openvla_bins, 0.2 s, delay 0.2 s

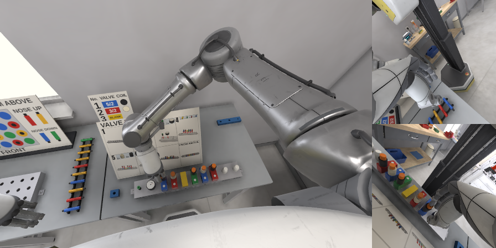R -116 194 640, -4 52 85, 42 78 -46, 27, tips 15 29 135, 26 72 135, 6 73 135, -11 43 71. L -491 287 469, 0 58 81, -98 -15 10, 45, tips 14 -20 134, 26 -81 136, 6 -81 135, -11 -44 71. Base. Head -11 54. Camera 752, 0 -58 -81

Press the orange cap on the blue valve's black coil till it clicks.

128 130 130 128 128 128 67 128 128 128 128 128 128 128 128 128 128 128 128 128 128 128 128 128 128 110 128 128 128 128 128 128 128 128 128 128 128 128 128 128 128 128 128
